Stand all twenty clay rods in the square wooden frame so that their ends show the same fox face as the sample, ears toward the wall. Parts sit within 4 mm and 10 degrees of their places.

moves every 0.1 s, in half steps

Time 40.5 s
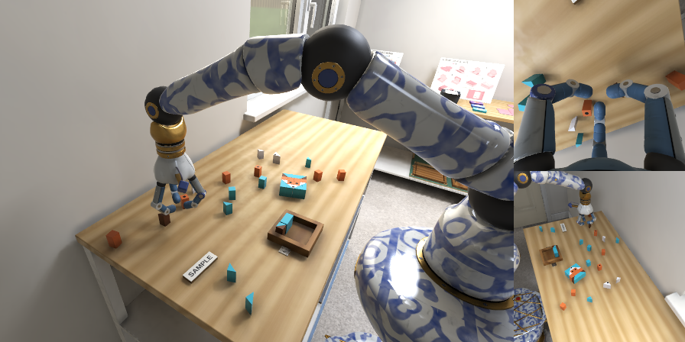C532 R454615377502600499401502510023t500481633i517510632m484510632e524526348

R442534507501522504500
R475518506
R491506504501504504500
hold
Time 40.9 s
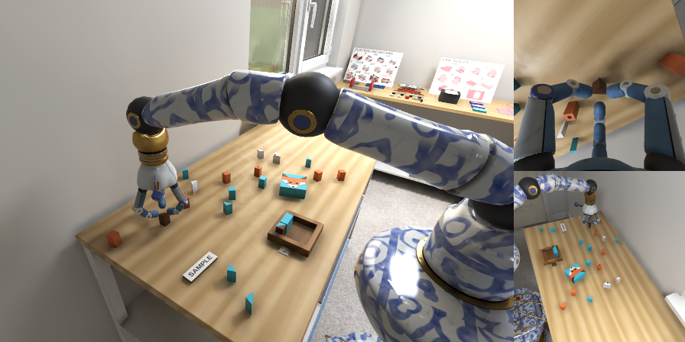C532 R446620378500600499402501520023t500481633i517510632m484510632e520538350

R500500500
Rt500503500i498499500m502498500
R502508500500504500500t500505500i496497500m504497500
R502512500500508500500t500505500
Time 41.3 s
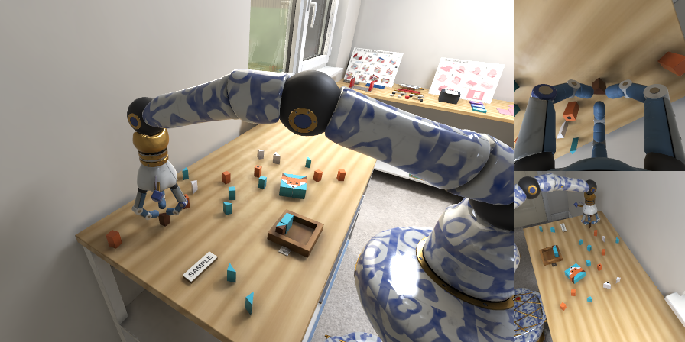C532 R446620378500600499402500521019t500483633i516509632m485509632e520537350

R502510498t500504500i496497500m504498500
Rt500504500i496498500m504498500
R500500500t500504500i496498500m504498500
Rt500504500i496498500m504498500
